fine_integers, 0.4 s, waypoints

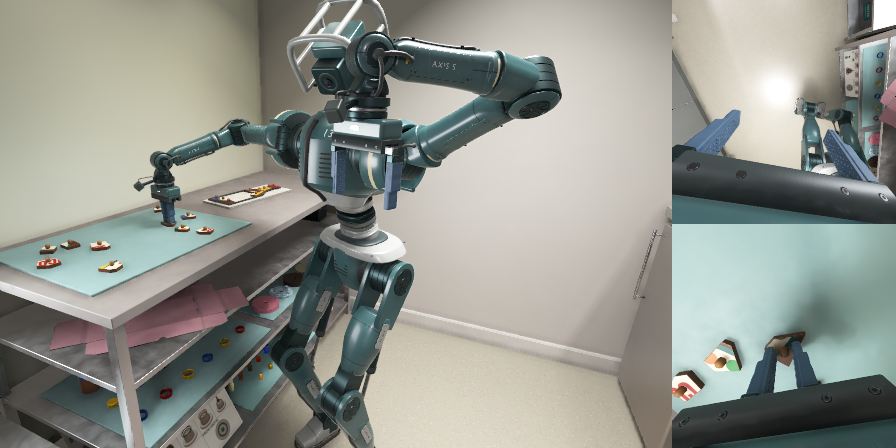R 349 -565 892, -1 0 -100, 24 -97 0, 22. L 318 375 1180, 0 0 -100, 0 -100 0, 110. Base. Camera 755 809 1335, -62 -71 -32, -76 65 3
34851,-56495,89232,-31155,-3864,138,2204,31808,37505,117959,-31414,-30,-23,11000,0,0,0

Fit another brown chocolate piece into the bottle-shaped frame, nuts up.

34854,-56497,89247,-31157,-3861,121,855,31809,37508,117959,-31411,-27,-23,11000,-16,-9,0
